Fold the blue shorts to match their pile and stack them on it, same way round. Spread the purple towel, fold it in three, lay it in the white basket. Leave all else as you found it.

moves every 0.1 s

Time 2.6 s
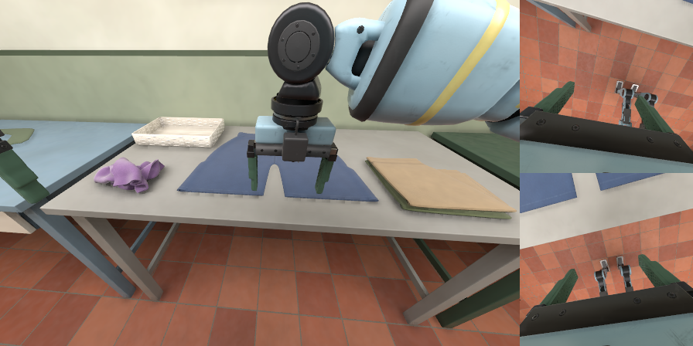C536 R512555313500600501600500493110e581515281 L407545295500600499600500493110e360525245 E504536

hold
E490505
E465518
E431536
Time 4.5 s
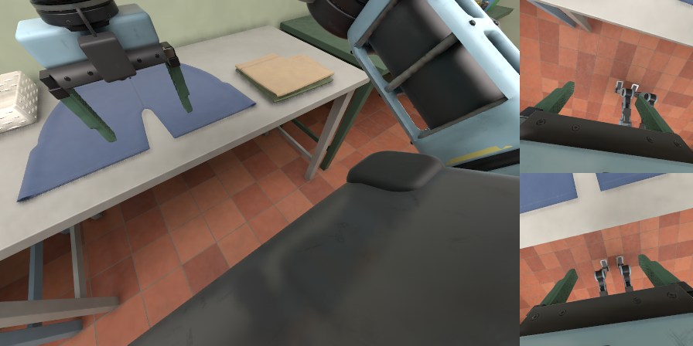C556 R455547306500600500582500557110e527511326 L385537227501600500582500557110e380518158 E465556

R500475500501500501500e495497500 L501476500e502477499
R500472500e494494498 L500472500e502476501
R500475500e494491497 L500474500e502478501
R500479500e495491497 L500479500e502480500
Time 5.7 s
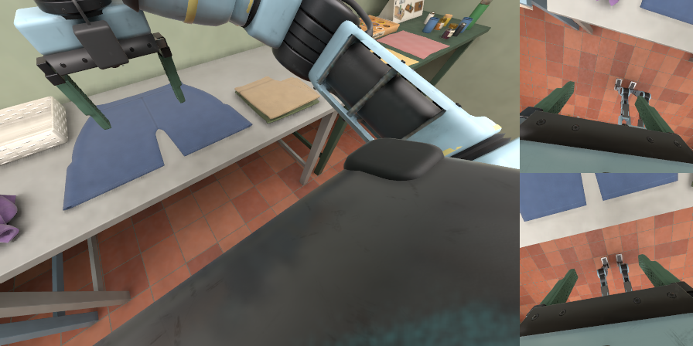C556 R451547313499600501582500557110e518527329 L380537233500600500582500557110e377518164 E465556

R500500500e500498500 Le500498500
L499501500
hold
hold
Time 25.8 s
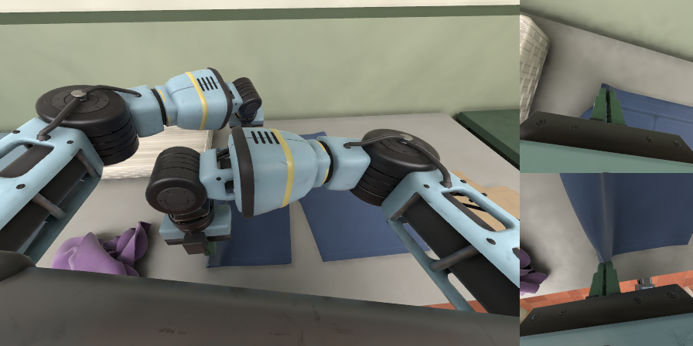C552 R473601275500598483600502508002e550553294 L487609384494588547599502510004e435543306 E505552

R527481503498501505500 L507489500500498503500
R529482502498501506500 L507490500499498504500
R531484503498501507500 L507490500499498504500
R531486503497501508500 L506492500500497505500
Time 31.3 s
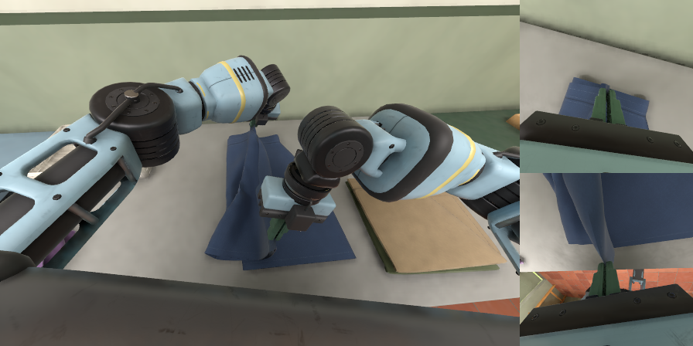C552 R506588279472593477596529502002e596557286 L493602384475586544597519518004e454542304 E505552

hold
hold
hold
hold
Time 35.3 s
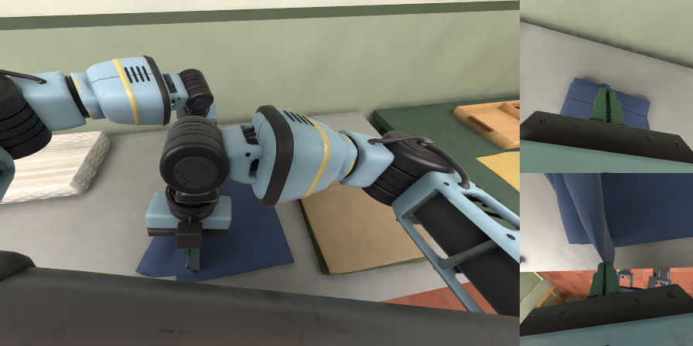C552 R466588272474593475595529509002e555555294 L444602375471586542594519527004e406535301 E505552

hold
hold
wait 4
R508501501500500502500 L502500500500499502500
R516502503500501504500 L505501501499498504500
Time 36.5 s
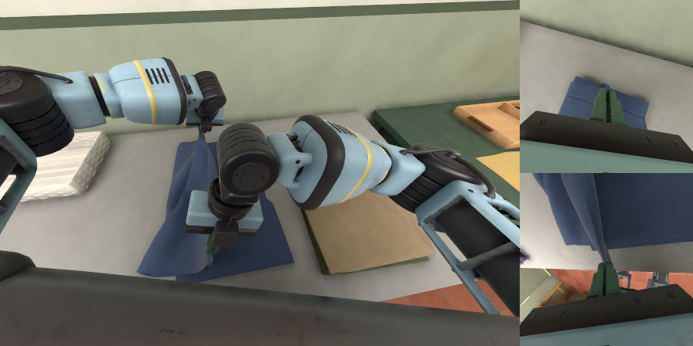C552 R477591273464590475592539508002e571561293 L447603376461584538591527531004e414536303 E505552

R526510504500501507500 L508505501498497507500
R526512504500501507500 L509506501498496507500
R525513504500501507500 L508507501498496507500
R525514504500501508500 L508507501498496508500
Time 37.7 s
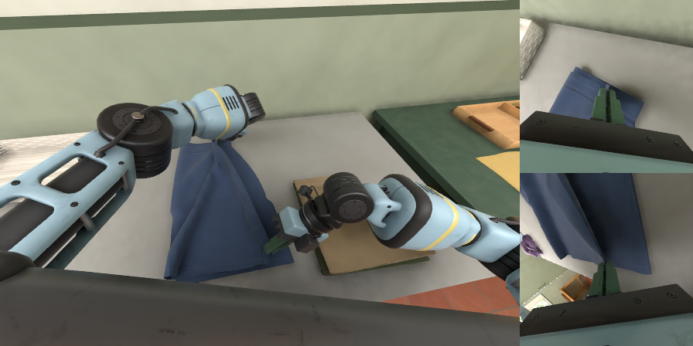C552 R504611278437575478576565504002e612579266 L456613377433571522572556540004e450551304 E505552

R506509501 L502505500499499503500
hold
hold
hold
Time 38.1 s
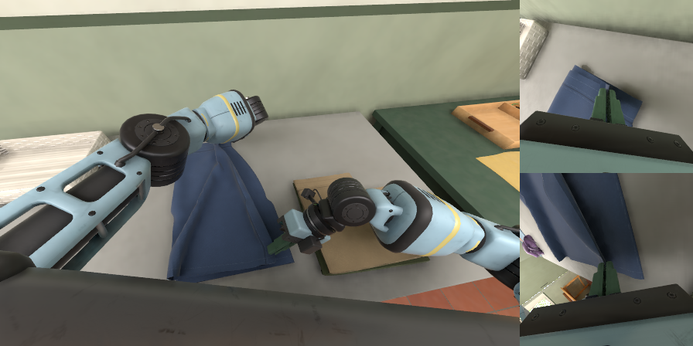C552 R506613278436574478575566504002e613580264 L456615377431569521571558540004e455554303 E505552

L500500500
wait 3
R501499500500500501518 L501499500500500500516
R502497500 L502497500
L502497500
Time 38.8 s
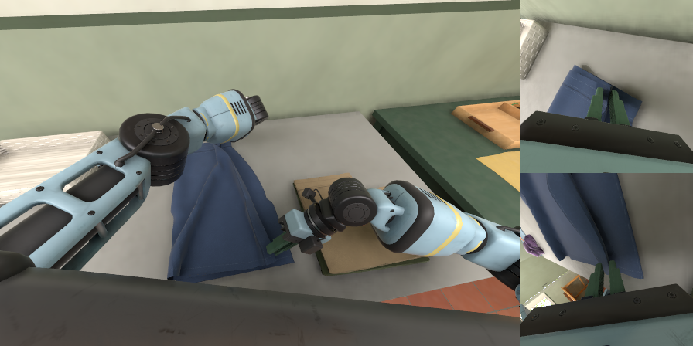C552 R506613278436573478575566504018e614580264 L457614377431569521571558540020e455554303 E505552

R501499500500500500503 L501499500
hold
R501499500500500500510 L501500500500500500511
R504495500500500499500 L505496500
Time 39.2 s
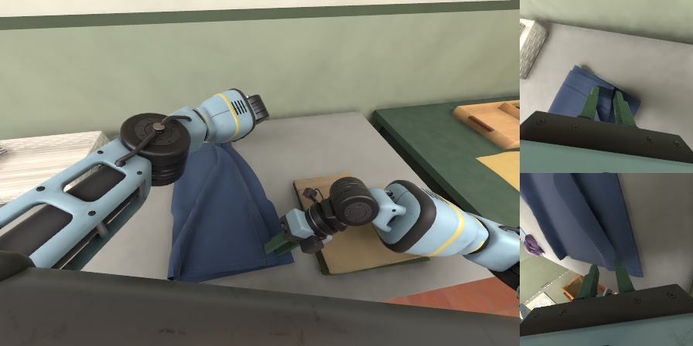C552 R507613278436573478575566504031e614580264 L457614377431569521571558540031e455554303 E505552

R508490502500500498508 L510491501500500499508
R515485504500500497500 L517485501500501497500
R520482505500499496500 L522482499500502495500
R520480505501499494500 L520480497501503494500
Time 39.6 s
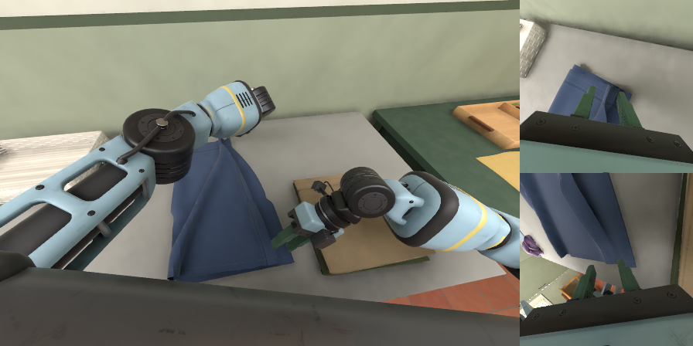C552 R513606279439576478577563504039e617575263 L464608377434572522574555539039e458550302 E505552

R518480505502499492500 L514480495501503493500e479475507
R517481506502498490500 L510480492500504491500e471471507
R516481506503498488500 L510480489500504489500
R515482506504498486500 L510480487500505487500
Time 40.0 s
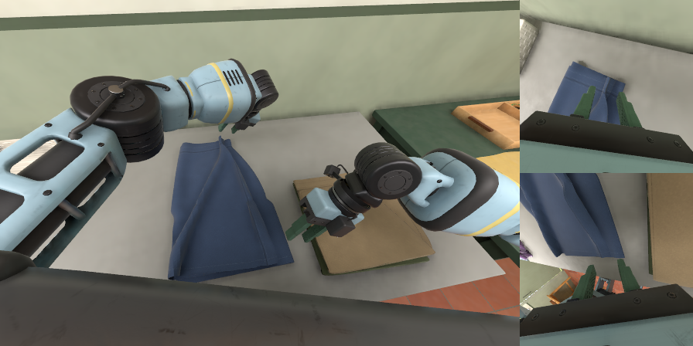C552 R519599281449584479584553507039e618566267 L469601374444578526581547536039e446539305 E505552

R515483506504498485500 L510480485499506486500
R514484506504498485500 L509481484499506486500
R512486506505498485500 L508483484499505486500
R510487506505498485500 L507484485499505487500
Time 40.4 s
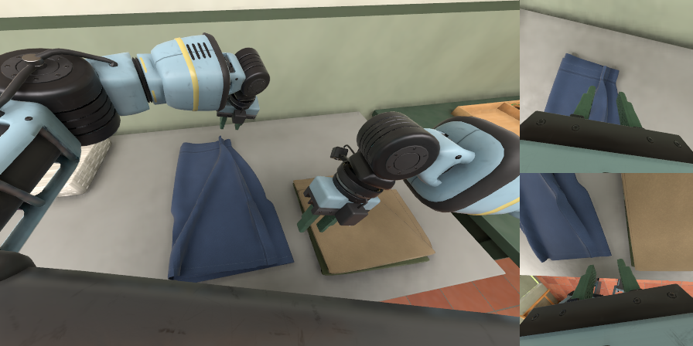C552 R526592284469594484594533513039e614557274 L473592368463588529591529528039e431532305 E505552

R508489505504499487500 L506486486499505488500
R504494503502499492500 L504492492
hold
R501500500
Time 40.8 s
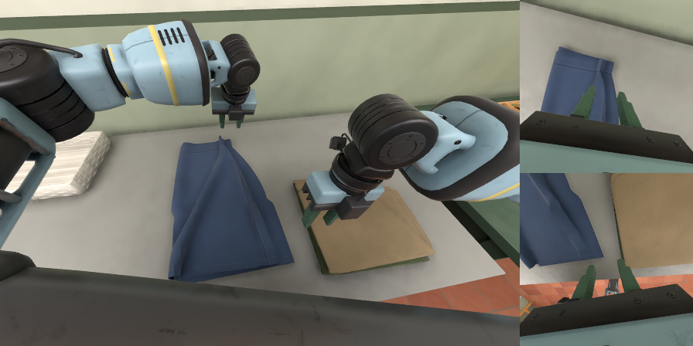C552 R528588286484598488597517516039e611552278 L476587363477592530596517523039e424530305 E505552

L500500500
R499501500 L499500499500500499500
R493505499501499499500 L500505495499499498500
R486510498501498498497 L501510491498498497500
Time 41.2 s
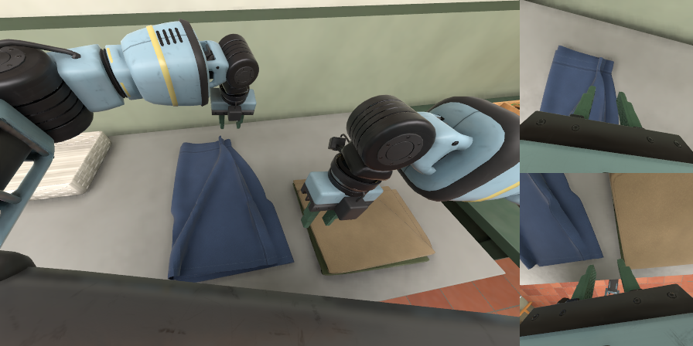C552 R527589286485598489597517516039e610553279 L475588362478593529596515524039e423531305 E505552

R481513497501497497500 L501513487497498496500e491504499
R479515497502497497497e475501515 L501515485496497495497e491505498
R476517497502497496500 L501517483496497494500
R475518497502496496497 L502517482496497494496
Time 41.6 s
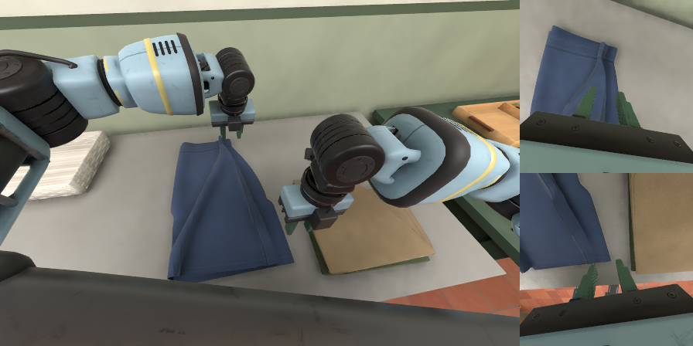C552 R518595284491599490597511521034e599554285 L476594356484596524596510527036e418533304 E505552

R474518497502496496500 L502518482495497494500
R475517497502496496500 L502517483496497494500
R476517497502496497500 L502517483496496495500
R478516497502497497497 L502515484496497495500
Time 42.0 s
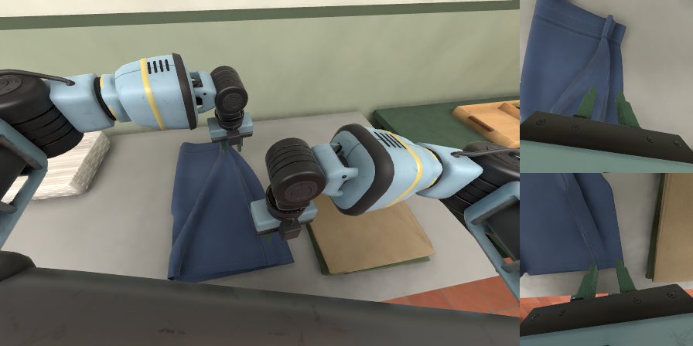C552 R507603283497600493596505527031e585557290 L477602348491598517595504531034e414538303 E505552

R481514498502497497500 L502513486497498495500
R484511498502497497500 L501511489497498496497
R490506499 L500507493
hold
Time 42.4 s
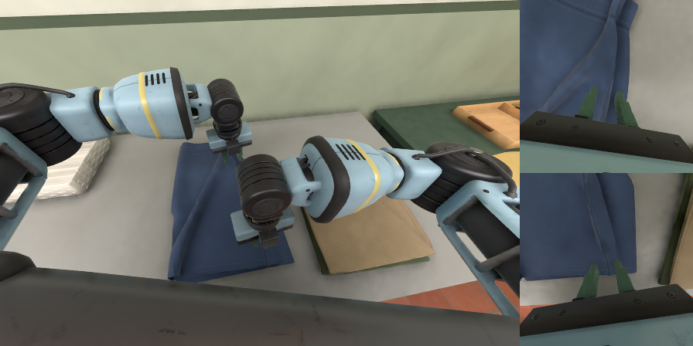C552 R501608282502600495595500531028e576559292 L478606343496599513594500534031e411542303 E505552

hold
hold
hold
hold
R501507500 L501507500
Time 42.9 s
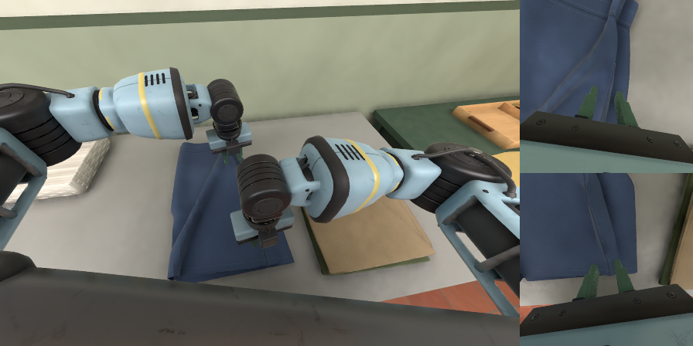C552 R501608282501600495595500531028e576559292 L477606343496599513594500534031e411542303 E505552

R501513500 L501515501e503504501
R501515500 L501518501
R501515500 L501517501
R500515500 L501518501
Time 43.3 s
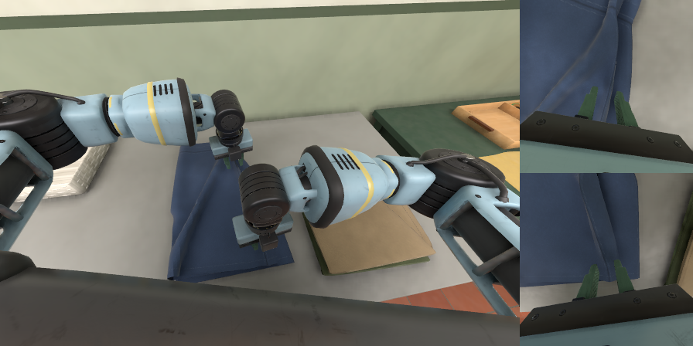C552 R501613282502600495595500531028e577562291 L478612343496599513594500534031e412544303 E505552

R500514500 L501516501
R500508500 L501509500
L501503500
hold
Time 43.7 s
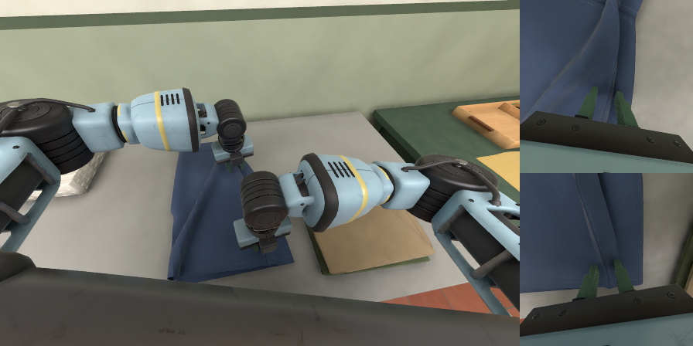C552 R501617282502600495595500531028e577564291 L478618343496599513594500534031e413547303 E505552

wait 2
R500501500
L500501500
R500501500
R500501500 L500502500
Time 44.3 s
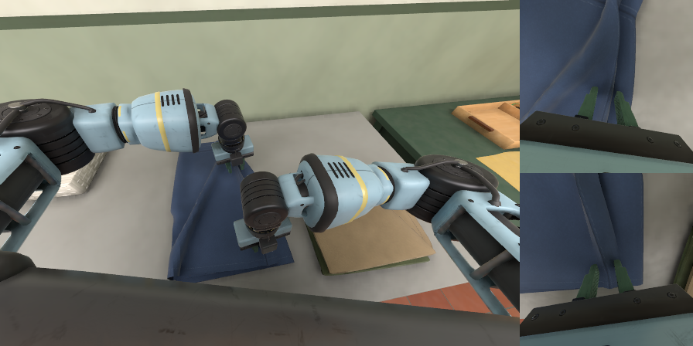C552 R501618282501600495595500531028e577565291 L478618343496599513594500534031e413547303 E505552

R500502500
L500502500
R501501499
R501501499 L500501500
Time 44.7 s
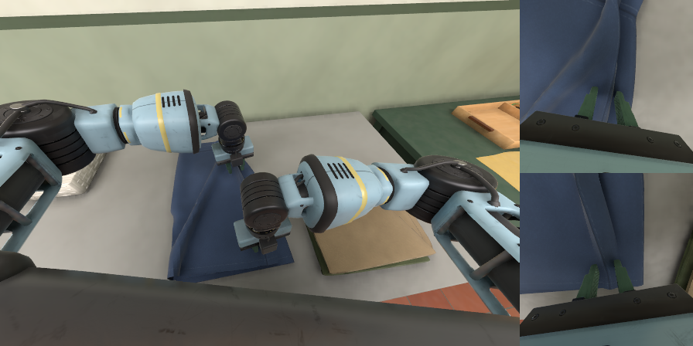C552 R501618282501600495595500531028e577565290 L478619344496599513594500534031e413547303 E505552

R500502500 L500501500
L500502500
hold
L500501501
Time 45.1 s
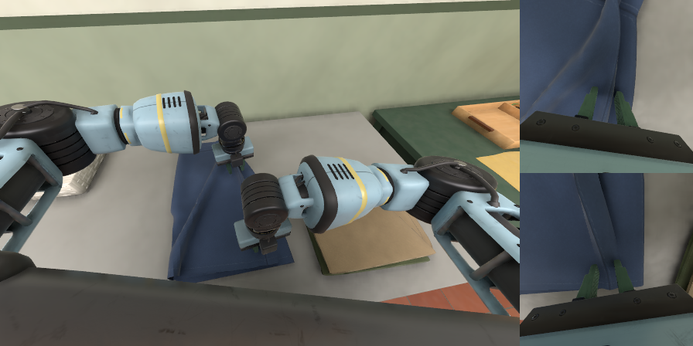C552 R501619282501600495595500531028e577565290 L478619344496599513594500534031e413548303 E505552

L500501501
hold
hold
hold
R500501500500500500490 L500500500500500500491
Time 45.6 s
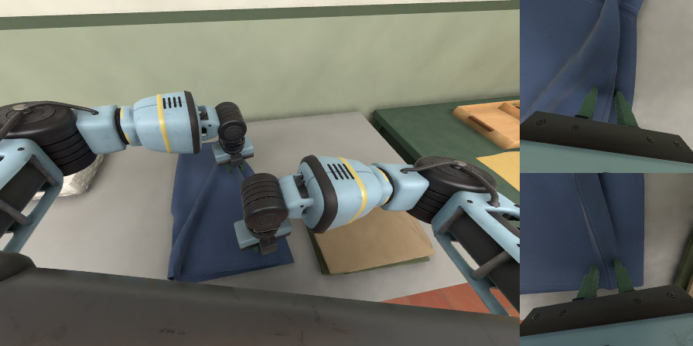C552 R501619282501600495595500531028e577565290 L478620344496599513594500534031e413548303 E505552

R500501500500500500490
hold
R500501500500500500503
L499501500
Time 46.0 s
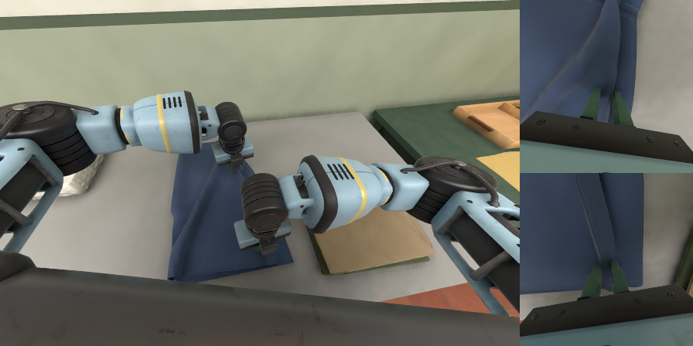C552 R501619282501600495595500531018e577565290 L478620344496599513594500534022e413548303 E505552

hold
L500502500
hold
L500502500
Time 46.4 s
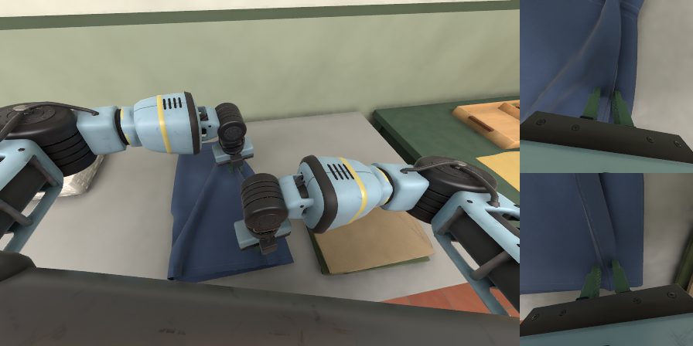C552 R501619282501600495595500531021e577565290 L478620344496599513594500534022e413548303 E505552

hold
hold
hold
hold
hold
hold
hold
L500502501
hold
L500501500
hold
hold
hold
hold
hold
hold
hold
hold
hold
hold
hold
R500502500
hold
R500501500
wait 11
L500502501
hold
L500501500
R500501500
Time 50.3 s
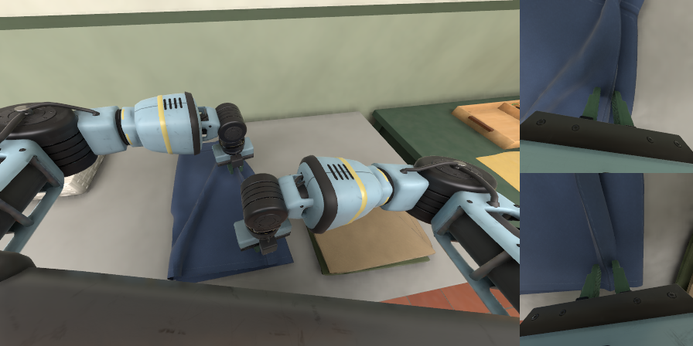C552 R501619282501600495595500531021e577565291 L478620344495599513594500534022e413548303 E505552

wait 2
R500501500500500500490 L500501500500500500490
R500501500499500500490 L500502501500500500490
L500501501500500500490
R500501500500500500503
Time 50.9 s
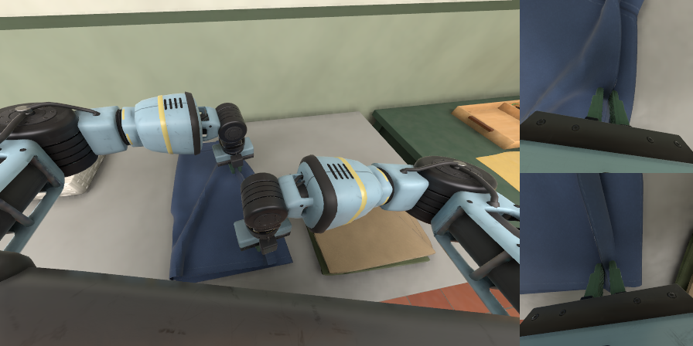C552 R501619282501600495595500531012e577565291 L478620344495599512594500534012e413548303 E505552

R500501500500500500494 L499501500500500500494
R500501500500500500493 L499502500500500500494
R500501500500500500493
L500501501500499500495
